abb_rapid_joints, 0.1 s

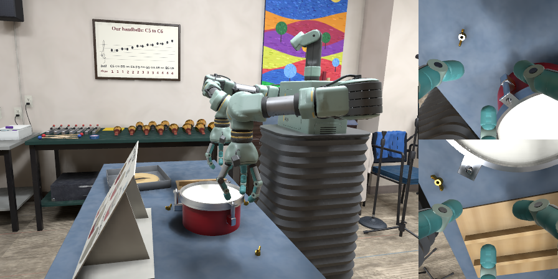R joints 100 2 -104 95 -108 90 -73, 428 75 166, -1 0 -100, 74 -67 0, 56, tips 0 -37 147, 31 18 147, -30 18 147. L joints 102 66 -108 104 -119 101 10, 453 401 169, -1 3 -100, 100 6 -1, 56, tips 0 36 147, 31 -18 147, -32 -18 147. Torso joints 390. Base. Camera 701 1137 462, -20 -96 -18, -98 20 2
T_ROB_R: MoveAbsJ [99.9,1.6,-104.0,95.3,-107.5,90.1,-73.2], vmax, fine, tool0;
T_ROB_R: g_MoveTo 55.7;
T_ROB_R: Set_thumb [0.0,-37.0,147.0];
T_ROB_R: Set_index [30.6,17.8,147.2];
T_ROB_R: Set_middle [-30.5,17.7,147.0];
T_ROB_L: MoveAbsJ [102.3,65.6,-107.7,104.4,-119.0,101.1,10.0], vmax, fine, tool0;
T_ROB_L: g_MoveTo 56.0;
T_ROB_L: Set_thumb [0.0,36.4,146.9];
T_ROB_L: Set_index [30.7,-17.5,147.0];
T_ROB_L: Set_middle [-31.6,-17.8,146.7];
Set_torso [389.6];
Set_base [0.0,0.0,0.0];

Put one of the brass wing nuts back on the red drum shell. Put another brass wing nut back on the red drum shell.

T_ROB_R: MoveAbsJ [101.0,1.6,-104.8,99.3,-107.1,88.1,-85.1], vmax, fine, tool0;
T_ROB_R: g_MoveTo 45.8;
T_ROB_R: Set_thumb [0.0,-32.0,146.0];
T_ROB_R: Set_index [24.6,13.8,145.2];
T_ROB_R: Set_middle [-24.5,14.7,145.0];
T_ROB_L: MoveAbsJ [101.9,66.6,-107.2,104.1,-118.9,101.0,12.7], vmax, fine, tool0;
T_ROB_L: g_MoveTo 44.2;
T_ROB_L: Set_thumb [0.0,30.4,145.0];
T_ROB_L: Set_index [22.7,-13.5,145.0];
T_ROB_L: Set_middle [-24.6,-13.8,144.7];
Set_base [0.0,0.2,0.0];
